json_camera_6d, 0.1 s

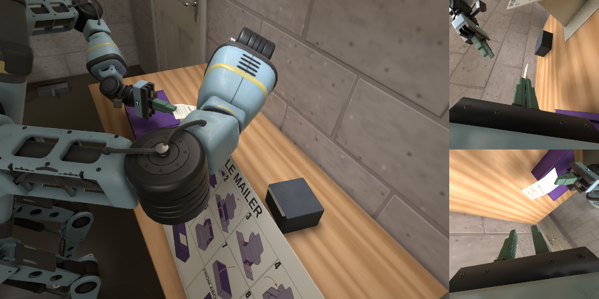R 14 -171 750, -17 7 98, -94 -29 -15, 30. L -161 -123 878, 92 33 -20, -13 75 65, 0. Base. Camera 677, 6 -74 -67
{"right": {"position": [0.014, -0.171, 0.750], "rotation": [-0.280, 0.953, -0.114, -0.944, -0.295, -0.148], "gripper": 0.030}, "left": {"position": [-0.161, -0.123, 0.878], "rotation": [-0.364, 0.573, -0.734, -0.125, 0.751, 0.648], "gripper": 0.000}, "base": [0.000, 0.000, 0.000]}

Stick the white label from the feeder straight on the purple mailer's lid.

{"right": {"position": [0.014, -0.171, 0.749], "rotation": [-0.280, 0.953, -0.113, -0.944, -0.294, -0.147], "gripper": 0.030}, "left": {"position": [-0.161, -0.122, 0.877], "rotation": [-0.364, 0.574, -0.734, -0.125, 0.751, 0.649], "gripper": 0.000}, "base": [-0.013, 0.031, 0.017]}
